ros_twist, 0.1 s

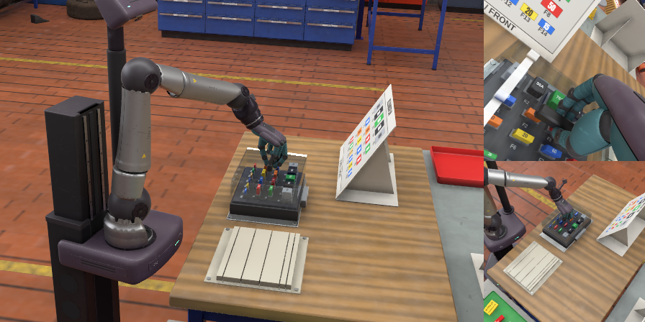R 329 382 122, 0 0 -100, 97 22 0, 10, tips 15 32 124, 23 58 125, 5 58 125, -10 43 56, -22 41 51. Base. Camera 909 -1320 935, -34 85 -41, 92 38 3

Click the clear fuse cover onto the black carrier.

twist: {linear: {x: 0.000, y: 0.000, z: 0.000}, angular: {x: 0.00, y: 0.00, z: 0.00}}
gripper: {position: 0.000}
thumb: {thumb_x: 0.000, thumb_y: 0.000, thumb_z: 0.000}
index: {index_x: 0.000, index_y: 0.000, index_z: 0.000}
middle: {middle_x: 0.000, middle_y: 0.000, middle_z: 0.000}
ring: {ring_x: 0.000, ring_y: 0.000, ring_z: 0.000}
little: {little_x: 0.000, little_y: 0.000, little_z: 0.000}
cmd_vel: {linear: {x: 0.000, y: 0.000}, angular: {z: 0.00}}
